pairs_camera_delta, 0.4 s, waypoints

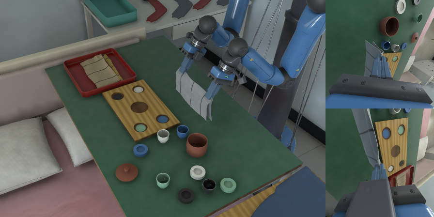R 92 -169 1553, -42 80 42, -76 -6 -64, 3. L 190 -51 1426, -42 80 42, -76 -6 -65, 3. Base. Camera 1097, 2 -74 -67

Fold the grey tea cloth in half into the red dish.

R: position x=+0 y=+0 z=+0 | L: position x=+0 y=+0 z=+0 grip=+1 | base forward=+8 left=-119 turn_left=-0.7
